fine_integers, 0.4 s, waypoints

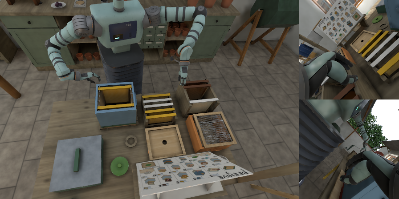R 223 -261 168, 8 47 -88, 15 87 48, 30, tips 12 17 105, 18 60 105, 4 60 106. L 499 256 246, 0 -1 -100, -97 25 0, 26, tips 13 -20 104, 18 -59 105, 3 -59 105. Base. Camera 995 -264 985, -49 29 -82, 41 91 8
22329,-26143,16774,2577,29960,7615,3028,1246,1746,10464,1779,6021,10531,367,6047,10552,49880,25640,24599,19197,-24760,56,2639,1284,-1993,10442,1773,-5875,10547,336,-5909,10521,0,0,0

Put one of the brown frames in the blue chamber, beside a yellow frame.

22324,-26131,16779,2574,29963,7615,3138,1260,1746,10468,1699,6044,10545,365,6094,10580,53874,40121,21778,19116,-24896,-22,2658,1297,-2002,10443,1775,-5857,10543,339,-5933,10538,4,8,6
